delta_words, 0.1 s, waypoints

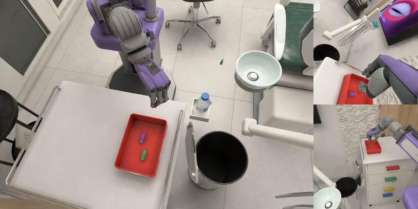R -47 571 304, -17 94 -29, 79 -4 -62, 20, tips 15 30 121, 21 65 123, 4 65 123, -12 66 120, -27 67 108. Camera 1648, -7 90 44, 100 8 0

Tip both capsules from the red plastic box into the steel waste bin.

R left 23 down 14 near 18 tipnear 2 ccw 6 tipleft 2 close 1t500500500i500501500m500500500r500500500l500500500
